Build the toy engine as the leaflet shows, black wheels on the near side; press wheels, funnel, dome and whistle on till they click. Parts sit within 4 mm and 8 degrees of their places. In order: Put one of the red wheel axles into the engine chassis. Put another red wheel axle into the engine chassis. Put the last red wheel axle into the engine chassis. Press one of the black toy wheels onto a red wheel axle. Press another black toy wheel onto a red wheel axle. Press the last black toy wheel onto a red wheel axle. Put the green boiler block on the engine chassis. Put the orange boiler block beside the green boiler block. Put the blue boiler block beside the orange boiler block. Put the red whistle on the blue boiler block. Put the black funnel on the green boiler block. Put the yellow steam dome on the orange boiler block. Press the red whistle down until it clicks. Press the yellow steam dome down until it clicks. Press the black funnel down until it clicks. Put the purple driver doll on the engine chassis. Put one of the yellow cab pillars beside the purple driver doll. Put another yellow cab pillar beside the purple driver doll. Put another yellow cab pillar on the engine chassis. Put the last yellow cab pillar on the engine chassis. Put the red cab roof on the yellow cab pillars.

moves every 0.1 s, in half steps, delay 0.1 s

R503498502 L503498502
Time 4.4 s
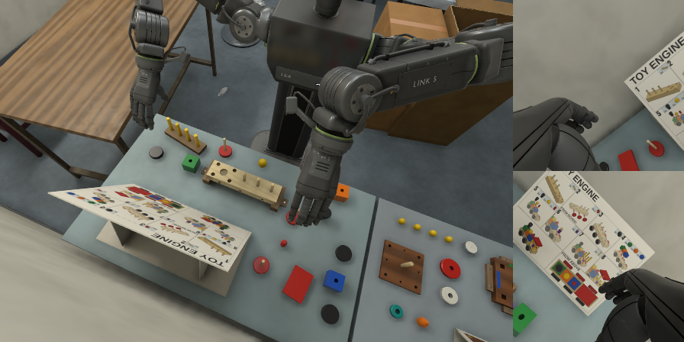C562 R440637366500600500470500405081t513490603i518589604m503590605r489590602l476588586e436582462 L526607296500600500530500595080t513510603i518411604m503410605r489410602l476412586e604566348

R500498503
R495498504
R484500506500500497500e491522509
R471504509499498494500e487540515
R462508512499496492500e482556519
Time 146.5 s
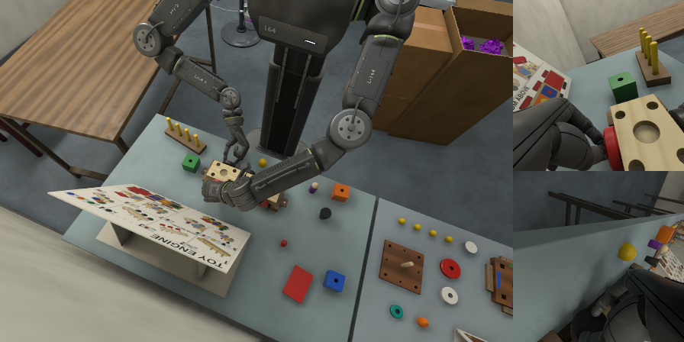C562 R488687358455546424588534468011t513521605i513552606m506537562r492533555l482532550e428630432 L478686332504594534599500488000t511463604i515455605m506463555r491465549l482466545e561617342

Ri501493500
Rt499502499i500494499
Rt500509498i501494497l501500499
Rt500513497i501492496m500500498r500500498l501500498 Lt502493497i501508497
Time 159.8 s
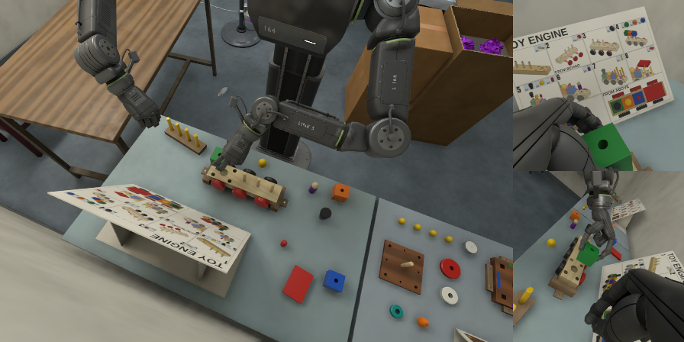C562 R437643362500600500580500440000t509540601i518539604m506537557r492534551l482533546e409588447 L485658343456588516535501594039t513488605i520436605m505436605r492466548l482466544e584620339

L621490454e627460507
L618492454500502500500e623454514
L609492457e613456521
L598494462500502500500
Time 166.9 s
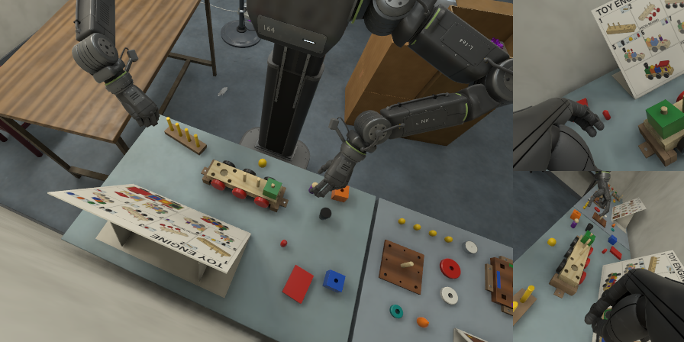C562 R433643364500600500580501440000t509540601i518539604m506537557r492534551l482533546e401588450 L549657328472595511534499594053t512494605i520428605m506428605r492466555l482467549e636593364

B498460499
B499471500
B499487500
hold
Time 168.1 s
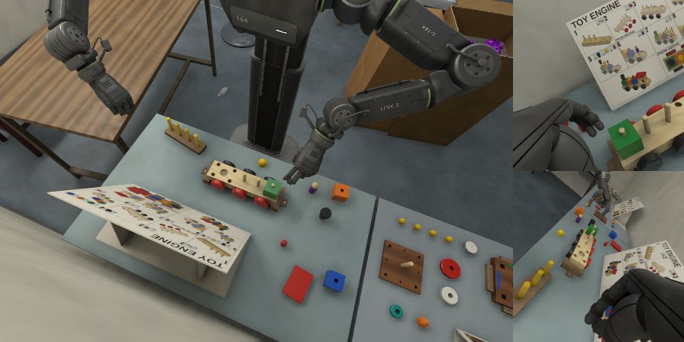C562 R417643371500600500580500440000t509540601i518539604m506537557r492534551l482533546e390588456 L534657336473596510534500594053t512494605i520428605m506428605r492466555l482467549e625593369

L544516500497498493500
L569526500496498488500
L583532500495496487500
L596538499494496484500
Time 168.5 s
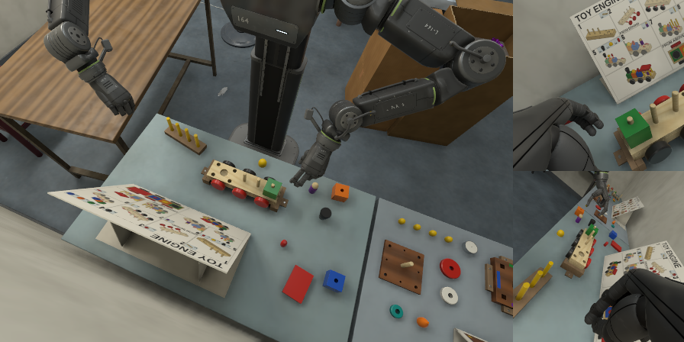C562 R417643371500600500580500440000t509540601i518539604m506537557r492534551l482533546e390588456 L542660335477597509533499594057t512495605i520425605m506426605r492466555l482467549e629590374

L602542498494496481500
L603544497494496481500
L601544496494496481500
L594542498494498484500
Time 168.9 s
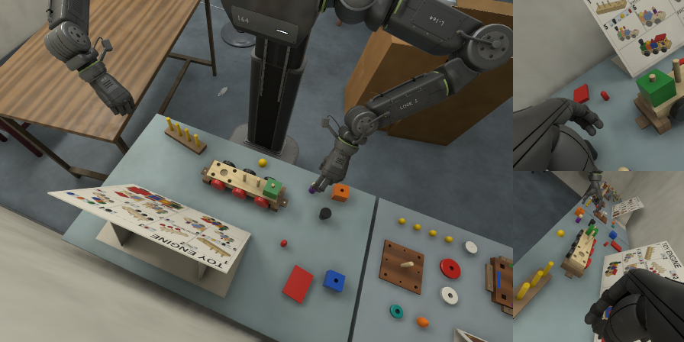C562 R418643371500600500580500440000t509540601i518539604m506537557r492534551l482533546e390588456 L560668334487599505531500595057t512495605i520425605m506426605r492466555l482467549e633586381

L584540499494498484500
L572538499495498487500
L559534500495498489500
L544530500496498492500
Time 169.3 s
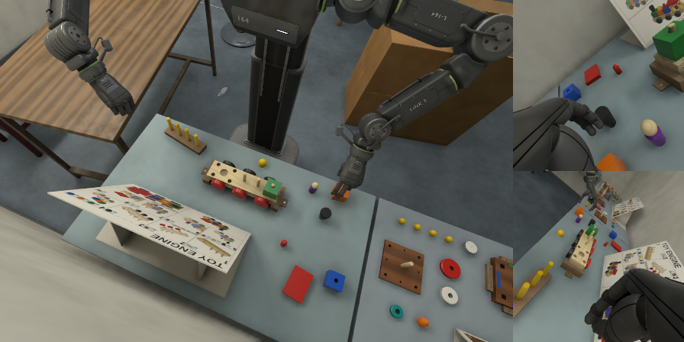C562 R418643371500600500580500440000t509540601i518539604m506537557r492534551l482533546e390588456 L574674333496600502530500595057t512495605i520425605m506426605r492466555l482467549e635584384

L532526500499498494500
L518518503
hold
hold
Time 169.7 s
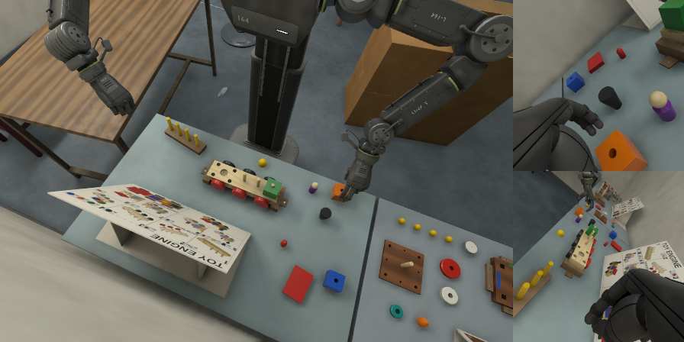C562 R418643371500600500580500440000t509540601i518539604m506537557r492534551l482533546e390588456 L581679333499600500529500596057t512495605i520425605m506426605r492466555l482467549e635584384

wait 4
L497498500
hold
hold
hold
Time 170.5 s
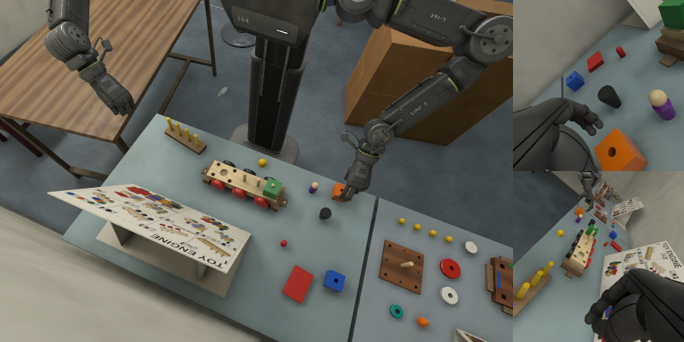C562 R418643371500600500580500440000t509540601i518539604m506537557r492534551l482533546e390588456 L580679333499600500529500596057t512495605i520425605m506426605r492466555l482467549e635584384

L502510501498498499500
L500520500498494499500
L499528502498492499500
L499530502500492500500
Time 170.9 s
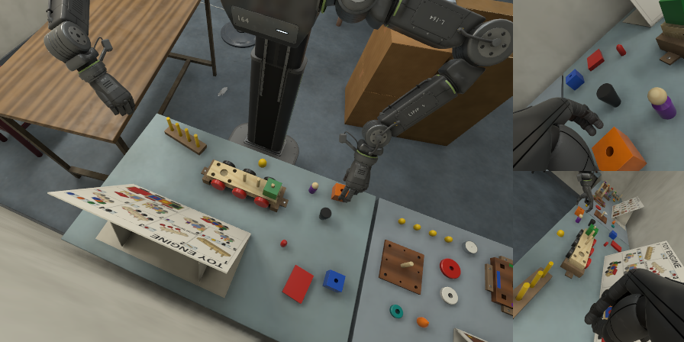C562 R418643371500600500580500440000t509540601i518539604m506537557r492534551l482533546e390588456 L580682333500600500526500597057t512495605i520425605m506426605r492466555l482467549e634586382

L499528502500494500500
L502524501
L500516503
Rt501499501
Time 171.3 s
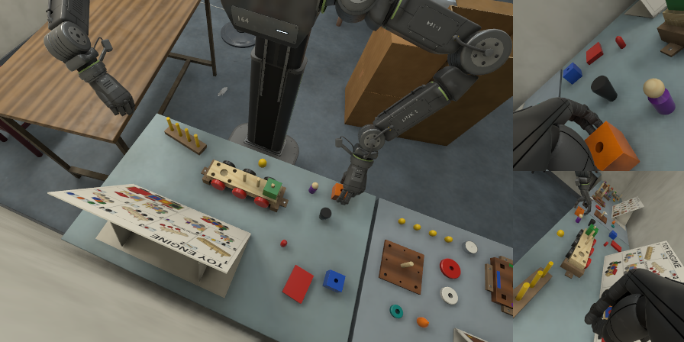C562 R418643371500600500580500440000t509540601i518539604m506537557r492534551l482533546e390588456 L580687333500600500524500597057t512495605i520425605m506426605r492466555l482467549e633589380

hold
Lt500498500i500503500m500503500
Lt500496500i500505500m500505500
hold
Lt500496500i500505500m500505500
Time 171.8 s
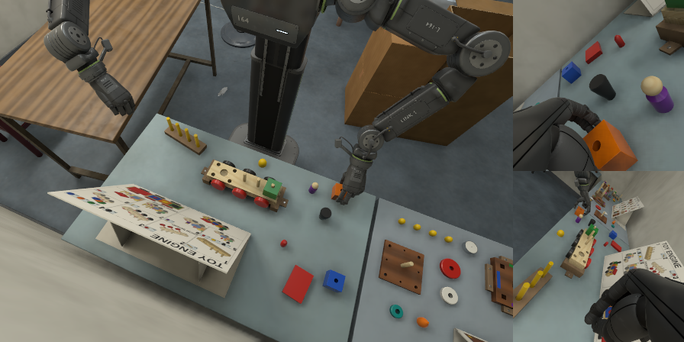C562 R418643371500600500580500440000t508540601i518539604m506537557r492534551l482533546e390588456 L580687333500600500524500597052t512493605i520428605m506429605r492466555l482467549e633590380

Lt500496500i500505500m500505500
Lt500496500i500505500m500505500
Lt500496500i500505500m500505500
Lt500501500i500505500m500505500
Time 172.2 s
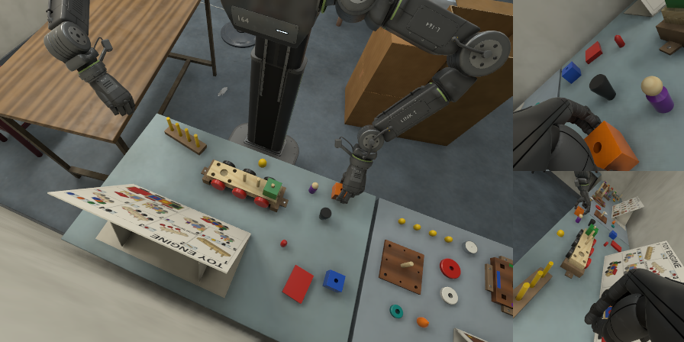C562 R418643371500600500580500440000t508540601i518539604m506537557r492534551l482533546e390588456 L580687333500600500524500597043t512490605i520434605m506434606r492466555l482467549e633590380

Lt500499500i500501500m500501500
Rt502499500 Lt501491499i499503500m500503499r500500499
Lt501482498i499505499m499505498r500500497l501500498
Lt501479497i499508499m499508498
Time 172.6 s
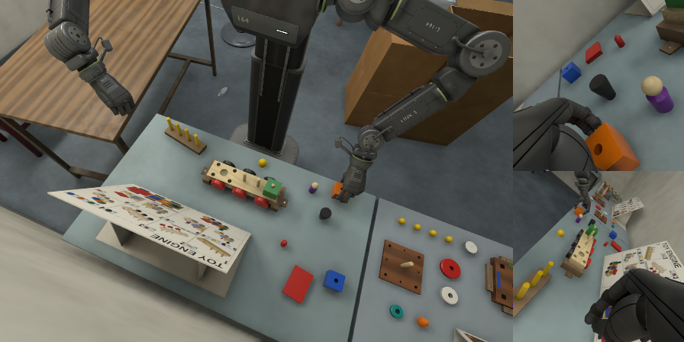C562 R418643371500600500580500440000t508540601i518539604m506537557r492534551l482533546e390588456 L580687333500600500524500597042t512490605i520436606m506436606r492466555l482467549e633589380

L500498500t501482497
L500492500t501481496i499511498m500511497r500500498l500500498
L499482502r500500498
L494464501r500500498l500500498
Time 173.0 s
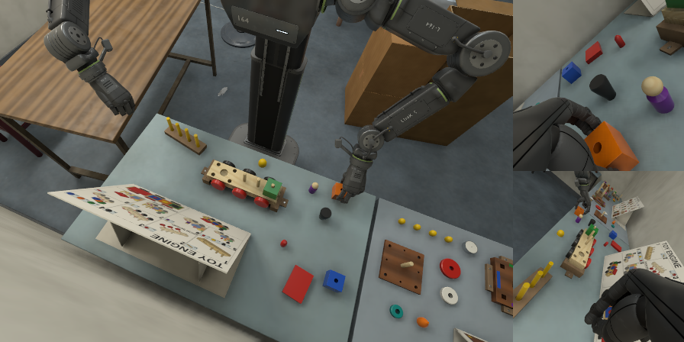C562 R418643371500600500580500440000t509540601i518539604m506537557r492534551l482533546e390588456 L580687333500600500524500597039t512488605i520436605m505436605r492466552l482467547e633589380

L486448502500502500500
L467430501500504500500i499510498r500500498l500499498
L447420502500506500500
L418422501500506500500
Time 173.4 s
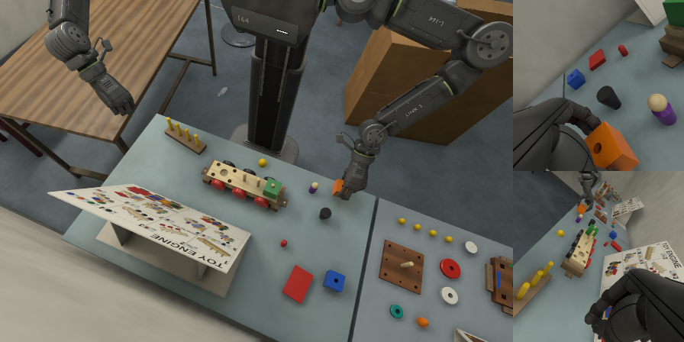C562 R418643371500600500580500440000t509540601i518539604m506537557r492534551l482533546e390588456 L578679333500600500524500597039t512488604i520436605m505436605r492466550l482467545e634586382

L397432500500506500500r500499498l500499498
L381444502500506500500
L376454503499508502500e455546432
L374462501499508502500
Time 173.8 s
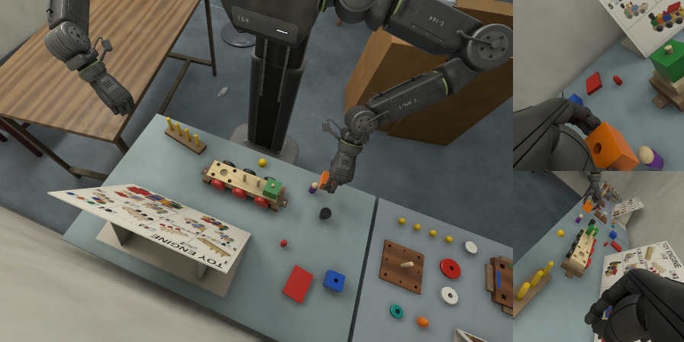C562 R418643371500600500580500440000t509540601i518539604m506537557r492534551l482533546e390588456 L561666333500600500528500596039t512488604i520436605m505436605r492465548l482465543e631588378

L372466500499508502500r499499499
L371468502500506500500
L371468502500506500500
L381472502500506500500e401536425
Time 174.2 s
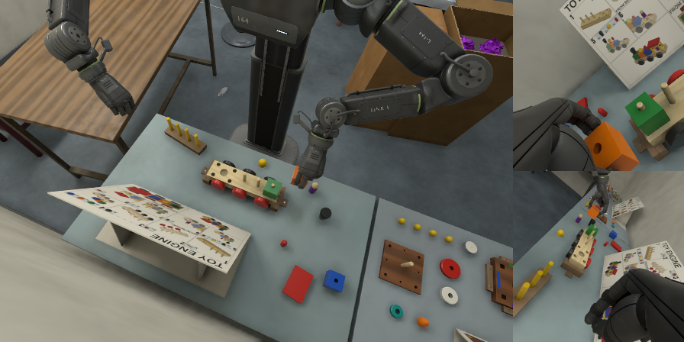C562 R418643371500600500580500440000t509540601i518539604m506537557r492534551l482533546e390588456 L535659333500600500532500595039t512488604i520436605m505436605r491465547l482465543e615600360

L391478501499506502500e405526437
L408490501499506502500e414514449
L427504502499506502500e430506460
L453518501e450504474
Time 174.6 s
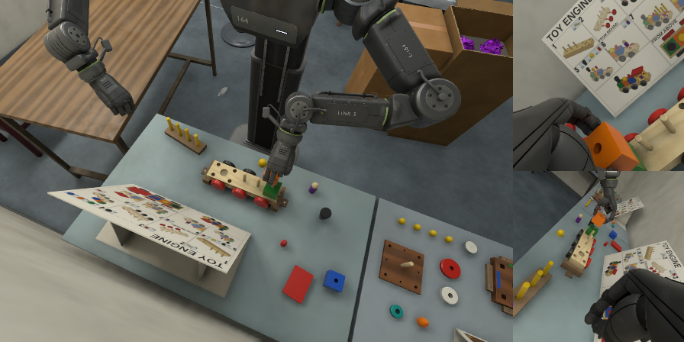C562 R417643371500600500580500440000t509540601i518539604m506537557r492534551l482533546e390588456 L516656332500600500536500593039t512488604i520436605m505436605r491465547l482465542e599603350

L476526503500504500500e471510489
L492520501
hold
hold
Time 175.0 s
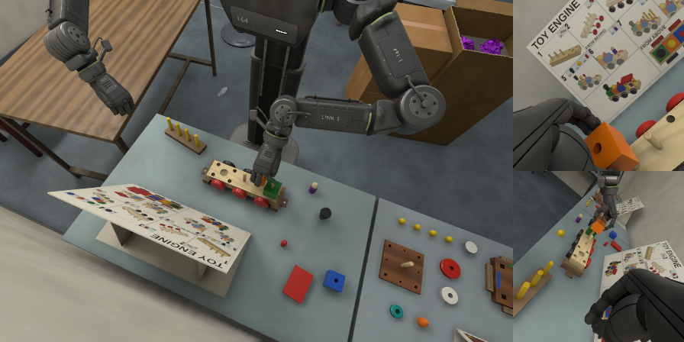C562 R417643371500600500580500440000t509540601i518539604m506537557r492534551l482533546e390588456 L511660333500600500538500593039t512488604i520436605m505436605r491465547l482465542e595604348

hold
hold
hold
L503500502
hold
hold
L503498502
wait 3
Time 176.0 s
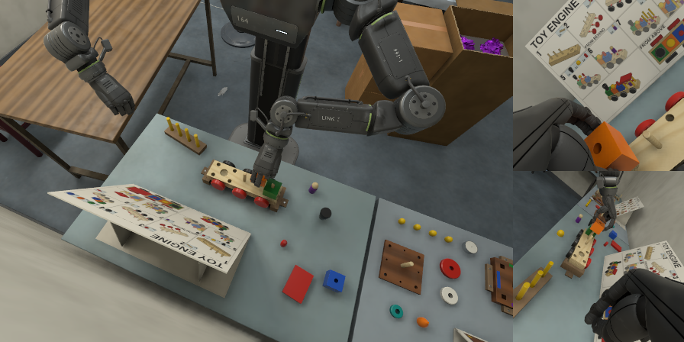C562 R417643371500600500580500440000t509540601i518539604m506537557r492534551l482533546e390588456 L511660333500600500538500593039t512488604i520436605m505436605r491465547l482465542e596605348

L500502500
L497504500502502501500
L497506500
Rt502499501 L500506500
L502506501
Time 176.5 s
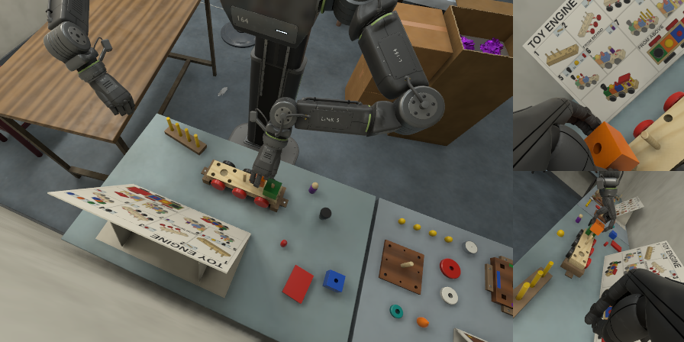C562 R417643371500600500580500440000t509540601i518539604m506537557r492534551l482533546e390588456 L511661332500600500539500592039t512488604i520436605m505436605r491465547l482465542e595605348

L503506502
L502508501
L502510501
L500510503
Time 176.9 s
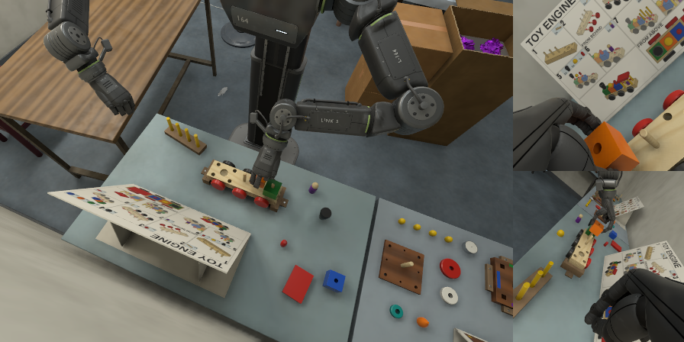C562 R417643371500600500580500440000t509540601i518539604m506537557r492534551l482533546e390588456 L511663332500600500539500592039t512488604i520436605m505436605r491465547l482465542e595606349

L500510503
L502512501
L502510501
L503506502
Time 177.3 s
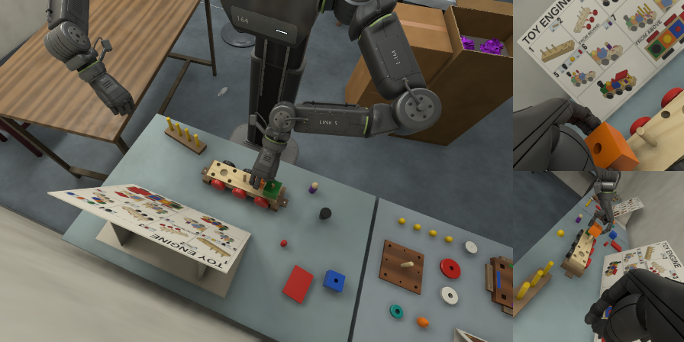C562 R417643371500600500580500440000t509540601i518539604m506537557r492534551l482533546e390588456 L511665332500600500539500592039t512488604i520436605m505436605r491465547l482465542e595607349

L502502501
L502500501
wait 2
L502514501
L502528501t500481497i500509499r500499500
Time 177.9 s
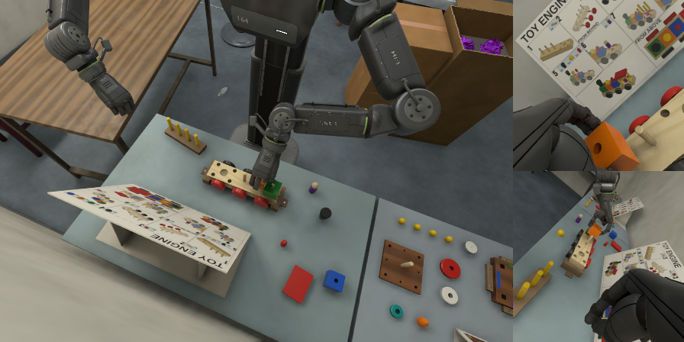C562 R417643371500600500580500440000t509540601i518539604m506537557r492534551l482533546e390588456 L511666332500600500539500592039t512488604i520436605m505436605r491465547l482465542e595607349

L503538502
L502538504
L502530501
L502522501
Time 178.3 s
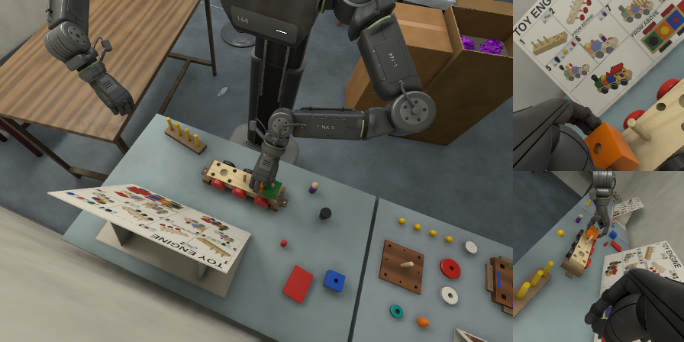C562 R417643371500600500580500440000t509540601i518539604m506537557r492534551l482533546e390588456 L511672333500600501539500592039t511488604i521437605m506436605r491464547l482465542e594611350

hold
hold
Lt502480496
hold
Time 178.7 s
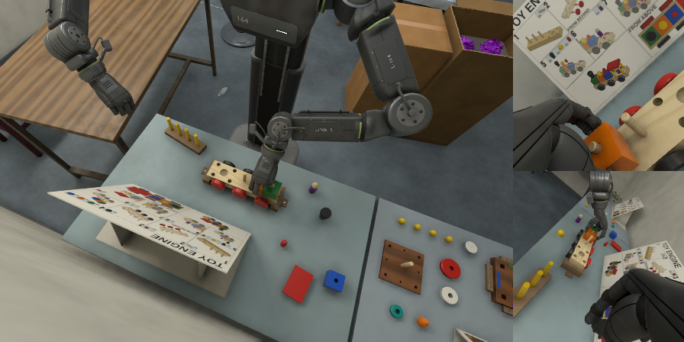C562 R417643371500600500580500440000t509540601i518539604m506537557r492534551l482533546e390588456 L511674332499600500539500592039t511488604i521436606m506436605r491464547l482465542e594611351

hold
Lt501490499i499504499m500505499
Lt500501500i500501500m500501500
Li500499500m500499500
Lt500501500i500498500m500498500
Lt500501500i500497500m500497500
L502500501t500502500i500497500m500497500
Lt501504500i500494500m500495500r500501503l500501503
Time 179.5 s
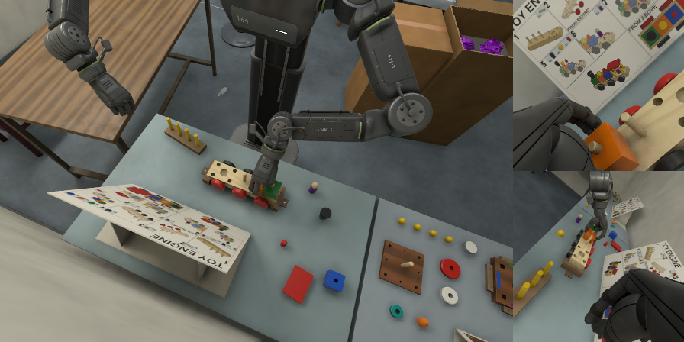C562 R417643371500600500580500440000t509540601i518539604m506537557r492534551l482533546e390588456 L511674332500600500539500592044t511491604i520434605m506434605r491464547l482465542e594611350

Lt501502500
Lr500502506l500502505
Lt501499500i499499500r500500503l500500503
L500492503t501500500i499499500m500498500r500500503l500500503e496492495
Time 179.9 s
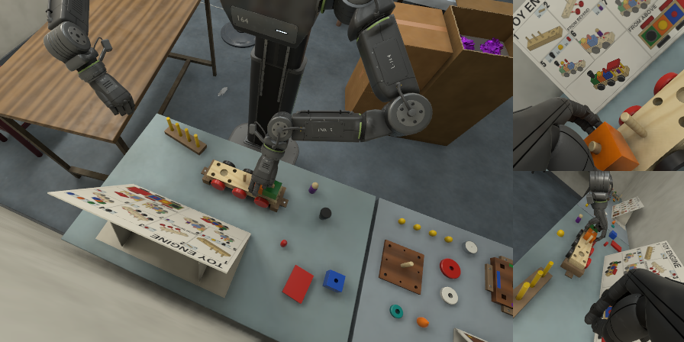C562 R417643371500600500580500440000t509540601i518539604m506537557r492534551l482533546e390588456 L511674332500600500539500592052t512493604i521429606m506429605r491465550l482466546e594611351

L502480501r500500502
L502468501
L502464501r500500502l501500501
L507460497t500503500i500498500m499498500r500500501
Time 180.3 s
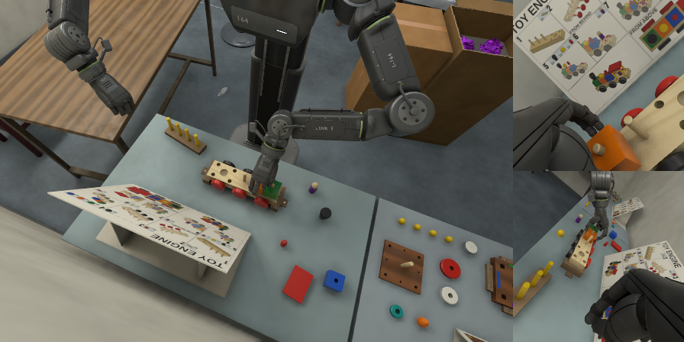C562 R417643371500600500580500440000t509540601i518539604m506537557r492534551l482533546e390588456 L511671332499600500539500592053t513493604i520428606m506428605r492466554l481466549e594609350

L514454488r500500501
L528452468r500501501l500501501
L544458448i500499500m500499500
L561468428
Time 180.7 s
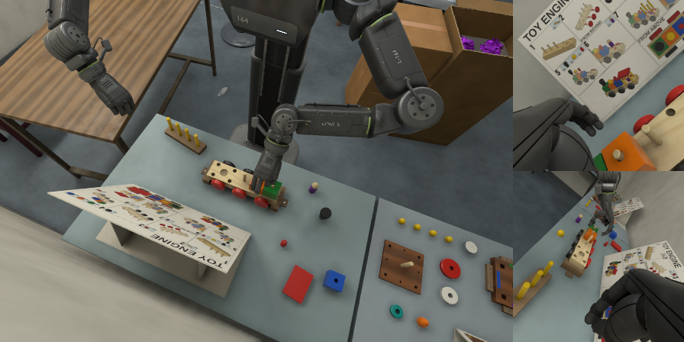C562 R417643371500600500580500440000t509540601i518539604m506537557r492534551l482533546e390588456 L513663329500600500539500592057t513496604i520426606m505426605r492466555l482467550e599604350

L572480416e552456517
L578488408
L579492406
L580494405
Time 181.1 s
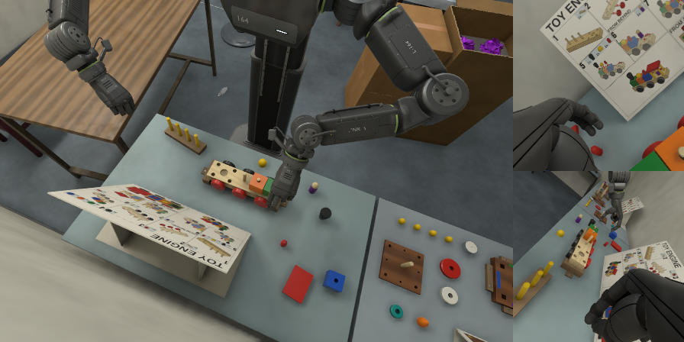C562 R418643371500600500580500440000t509540601i518539604m506537557r492534551l482533546e390588456 L526660314500600501539499592057t513496604i520426606m505426605r492466555l482467550e608597353

L582496406
L582498406
L579500406
L579502406
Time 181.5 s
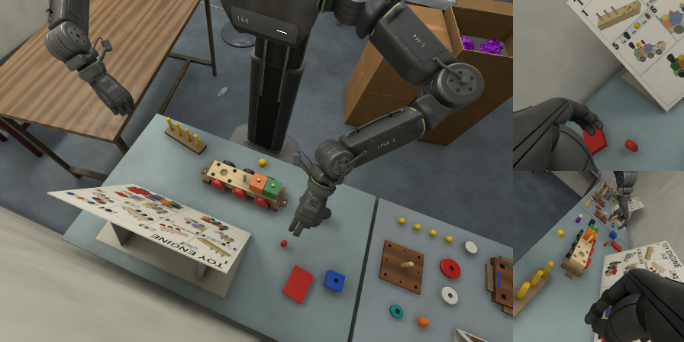C562 R418643371500600500580500440000t509540601i518539604m506537557r492534551l482533546e390588456 L540659296500600501539499592057t513496604i520426606m505426605r492466555l482467550e612594356

L579506406
L578512408
L576518410e476500483
L571530418
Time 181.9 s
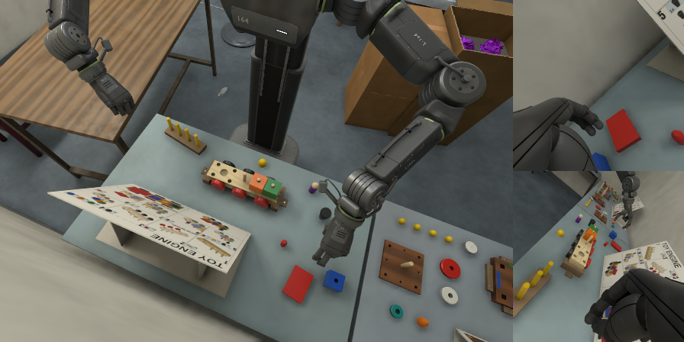C562 R418643371500600500580500440000t509540601i518539604m506537557r492534551l482533546e390588456 L554661279499600501539499592058t513496604i520426606m505426605r492466555l482467550e610594354

L559546431
L544558448
L531562463
L521558478
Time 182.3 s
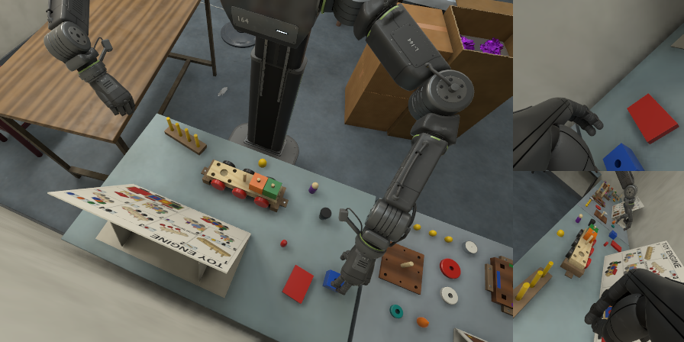C562 R418643371500600500580500440000t509540601i518539604m506537557r492534551l482533546e390588456 L564669267499600501539499592058t513496604i520426606m505426605r492466555l482467550e603599350

L511552491498500499500
L505536496
L502520501
hold
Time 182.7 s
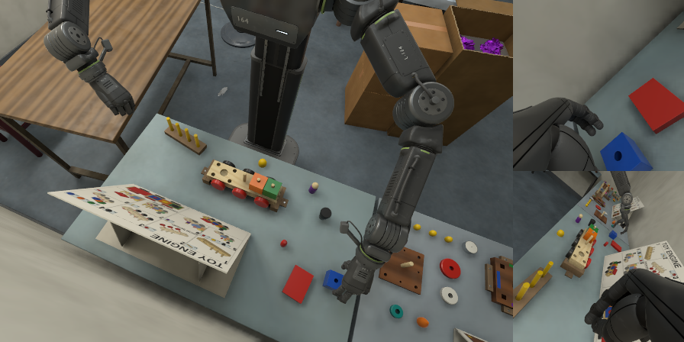C562 R418643371500600500580500440000t509540601i518539604m506537557r492534551l482533546e390588456 L566677264499600501539500592058t513496604i520426606m505426605r492466555l482467550e599603350

hold
hold
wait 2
L498496503
hold
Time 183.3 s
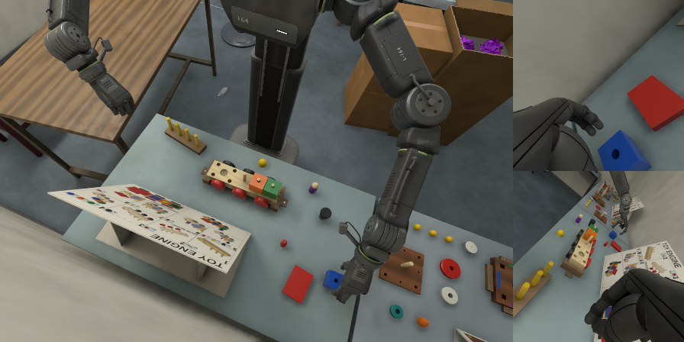C562 R418643371500600500580500440000t509540601i518539604m506537557r492534551l482533546e390588456 L566678264500600500539500592058t513496604i520426606m505426605r492466555l482467550e598604349

hold
hold
L500512503
L499524504
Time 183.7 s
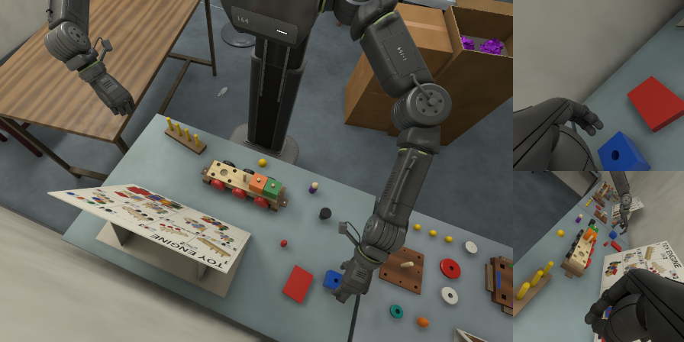C562 R418643371500600500580500440000t509540601i518539604m506537557r492534551l482533546e390588456 L566679264500600500539500592058t513496604i520426606m505426605r492466555l482467550e598604349

L499534504
L499536504
L499532504
L501526506498498499500
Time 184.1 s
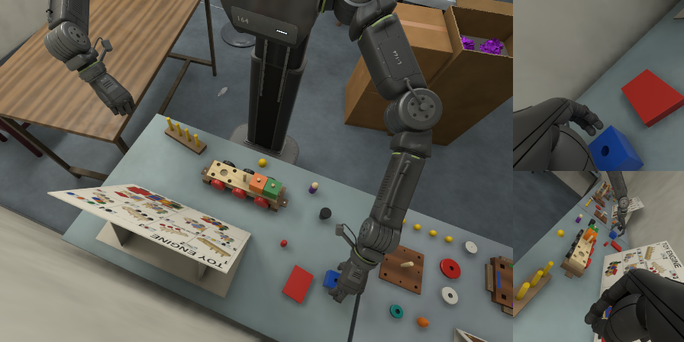C562 R418643371500600500580500440000t509540601i518539604m506537557r492534551l482533546e390588456 L565685264500600500539500592058t513496604i520426606m505426605r492466555l482467550e595608349

L502514504
L500506503
L500500503500500500500
Lt500497500i500502500m500503500
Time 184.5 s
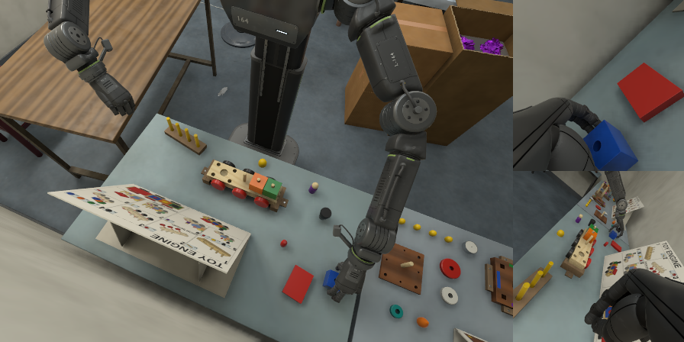C562 R418643371500600500580500440000t509540601i518539604m506537557r492534551l482533546e390588456 L566687265500600500538500592058t513496604i520426606m505426605r492466555l482467550e594609349

Lt500495500i500504500m500505500
Lt500495500
Lt500495500i500504500m500505500
Lt500495500i500504500m500505500
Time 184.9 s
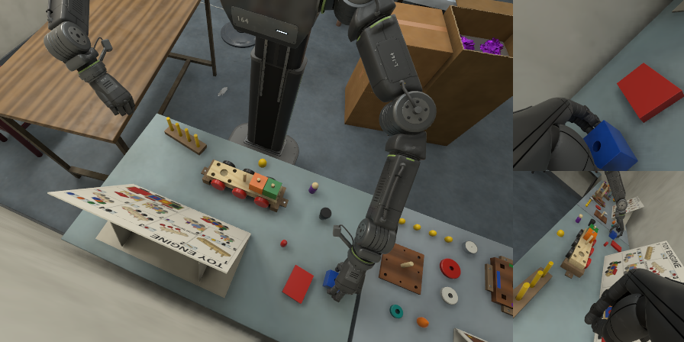C562 R418643371500600500580500440000t509540601i518539604m506537557r492534551l482533546e390588456 L566687265500600500538500592048t513491604i520430606m505431605r492466555l482467550e594609349

Li500504500m500505500
Lt500496500i500505500m500505500
Lt500501500i500505500m500501500
Li500505500
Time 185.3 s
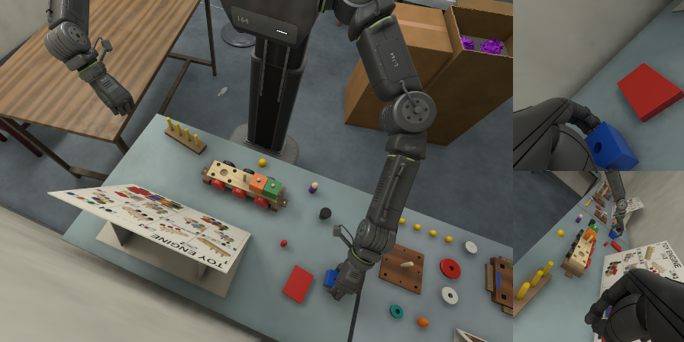C562 R418643371500600500580500440000t509540601i518539604m506537557r492534551l482533546e390588456 L566687265500600500538500592042t513489605i520434606m505434606r492466555l482467550e594609349

Lt500495500i500501500m500503499
Lt501486498i500503499m500506498r500500498l501500498
Lt501479497i499506499m500509498
Li499508499m500509498r500500497
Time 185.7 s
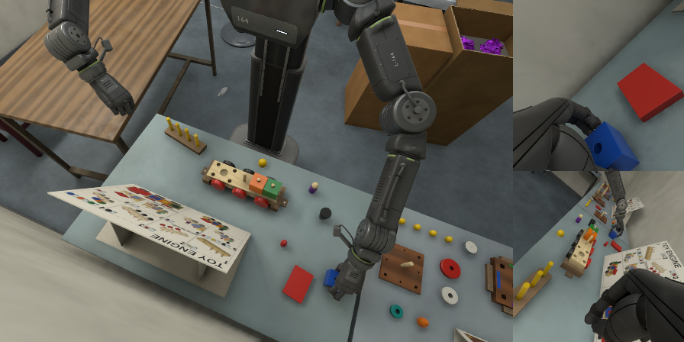C562 R418643371500600500580500440000t509540601i518539604m506537557r492534551l482533546e390588456 L566687265500600500538500592040t513488604i520435605m505435605r492466555l482467549e594609349

L500492503t501481496i499510498m500511497l501500498
L499482504r500500498
L493466510r500500498l501500498
L481454523r500500498l500500498
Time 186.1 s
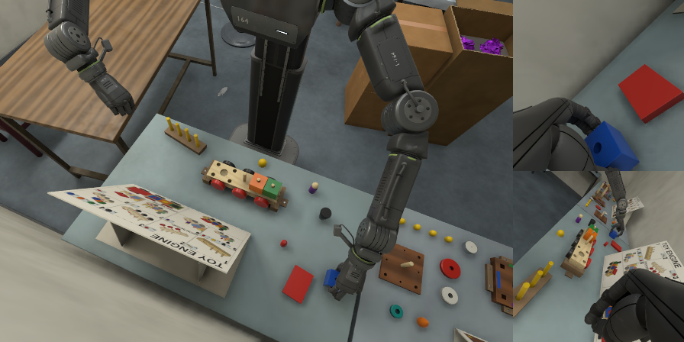C562 R418643371500600500580500440000t509540601i518539604m506537557r492534551l482533546e390588456 L565685265500600500538500592039t513487604i520436605m505436605r492466552l483467547e596608350

L462450544e544454507
L444454566m500510498r500500498l500500498e545456510
L428458584
L420458593
